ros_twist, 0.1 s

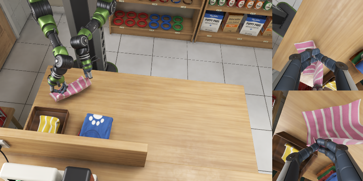R 570 56 121, 0 -1 -100, -67 74 -1, 0, tips 0 -5 142, 12 7 144, -12 7 144. L 447 197 145, 0 0 -100, 81 58 0, 0, tips 0 2 141, 12 -3 144, -12 -5 144. Base. Camera 1303 588 1356, -55 -6 -83, -17 99 4

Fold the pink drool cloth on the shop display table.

right_twist: {linear: {x: 0.000, y: 0.000, z: 0.000}, angular: {x: 0.00, y: 0.00, z: 0.00}}
right_gripper: {position: 0.000}
right_thumb: {thumb_x: 0.000, thumb_y: 0.000, thumb_z: 0.000}
right_index: {index_x: 0.000, index_y: 0.000, index_z: 0.000}
right_middle: {middle_x: 0.000, middle_y: 0.000, middle_z: 0.000}
left_twist: {linear: {x: 0.000, y: 0.000, z: 0.000}, angular: {x: 0.00, y: 0.00, z: 0.00}}
left_gripper: {position: 0.000}
left_thumb: {thumb_x: 0.000, thumb_y: 0.000, thumb_z: 0.000}
left_index: {index_x: 0.000, index_y: 0.000, index_z: 0.000}
left_middle: {middle_x: 0.000, middle_y: 0.000, middle_z: 0.000}
cmd_vel: {linear: {x: 0.000, y: 0.000}, angular: {z: 0.00}}
